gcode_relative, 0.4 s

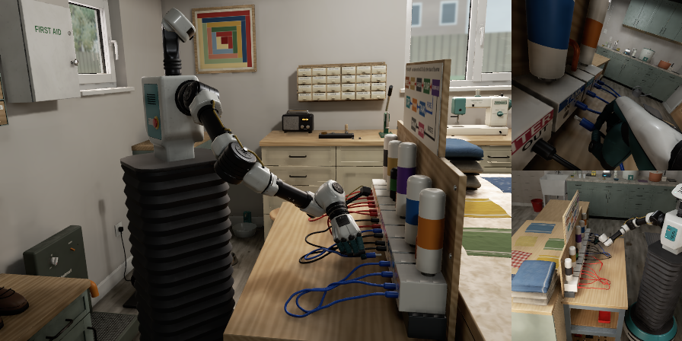R 205 -744 73, 15 -38 -91, -62 -75 21, 0, tips 18 37 106, 19 52 108, 7 46 61, -11 44 55, -23 43 50. Base. Camera -644 -1515 593, 53 82 -22, 83 -55 -4

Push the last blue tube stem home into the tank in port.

G91 G1 X2.9 Y-4.0 Z-0.5 A2.6 B3.2 C-0.5 S0.0
M100 (thumb) -0.5 -2.1 2.1
M100 (index) -0.5 2.0 2.1
M100 (middle) 0.0 -0.7 1.0
M100 (little) 0.2 -0.6 1.1
